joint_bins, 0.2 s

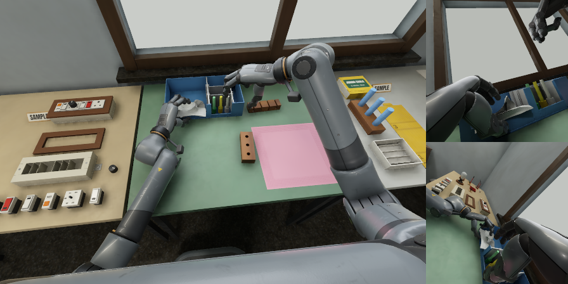R joints 19 30 -6 118 66 -79 -25, 556 -128 951, 15 25 -96, 46 84 29, 64, tips 17 6 124, 27 87 125, 6 87 125, -13 40 67. L joints 3 6 -24 89 -5 2 32, 636 45 829, 65 -52 -55, -65 0 -76, 45, tips 17 -16 124, 26 -78 124, 6 -78 124, -13 -40 67. Torso joints 619. Base. Camera 121 -7 1363, 56 -5 -83, -9 -100 0

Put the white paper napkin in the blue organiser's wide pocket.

128 128 128 128 128 128 128 170 128 128 128 128 128 128 128 128 128 128 128 128 128 128 128 127 128 129 128 88 128 121 128 127 134 128 128 134 128 128 128 128 128 128 128 128
